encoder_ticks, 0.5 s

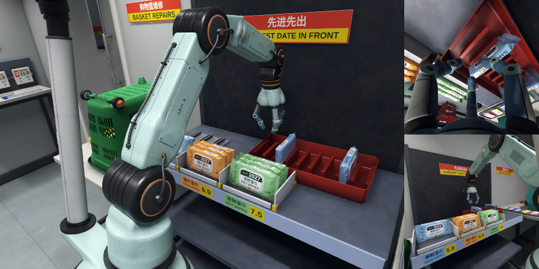R joints 1 23 82 -2 64 76, 532 -16 147, 1 -4 -100, 25 -97 4, 42, tips 0 -29 146, 25 15 147, -25 14 147. Torso joints 173. Base. Camera -287 -429 556, 66 62 -43, 65 -75 -8
2056,2304,2976,2021,2779,2912,42,0,-29,146,25,15,147,-25,14,147,173,0,0,2048

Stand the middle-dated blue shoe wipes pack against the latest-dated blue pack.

2134,2364,2900,2066,2799,2957,42,0,-29,147,25,15,147,-25,14,147,173,0,0,2048
